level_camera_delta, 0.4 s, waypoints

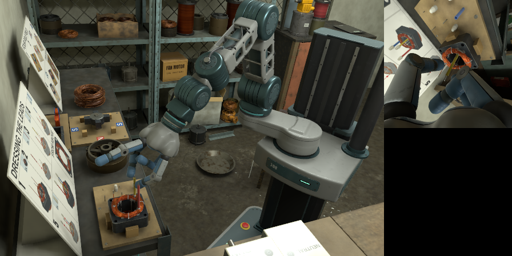R -100 569 651, -50 80 -34, 57 0 -82, 26, tips 0 -23 156, -24 0 98, 0 22 157, -124 0 138. Base. Camera 704, 4 53 85, 100 -8 0

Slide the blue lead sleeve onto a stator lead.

R500491500500500500501t500500501i500500500m500501500r500500500 B500500500
